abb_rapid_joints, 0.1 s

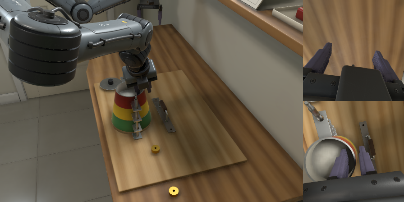R joints 97 77 -115 128 -48 -4 -130, 392 -260 140, 21 39 -90, 98 -11 19, 26. L joints 38 6 6 72 1 -111 55, 616 336 119, 0 0 -100, 91 -42 0, 94. Torso joints 655. Base. Camera 172 -986 673, 26 75 -61, 95 -32 0
T_ROB_R: MoveAbsJ [97.1,77.1,-115.4,128.2,-48.4,-3.8,-129.8], vmax, fine, tool0;
T_ROB_R: g_MoveTo 26.3;
T_ROB_L: MoveAbsJ [37.7,5.7,6.4,72.5,1.3,-110.5,55.2], vmax, fine, tool0;
T_ROB_L: g_MoveTo 94.0;
Set_torso [655.2];
Set_base [0.0,0.0,0.0];

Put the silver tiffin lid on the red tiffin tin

T_ROB_R: MoveAbsJ [99.2,78.7,-113.6,129.9,-51.9,-2.2,-128.2], vmax, fine, tool0;
T_ROB_L: MoveAbsJ [37.8,5.7,6.4,72.4,1.3,-110.5,55.2], vmax, fine, tool0;
Set_base [0.0,0.1,0.0];
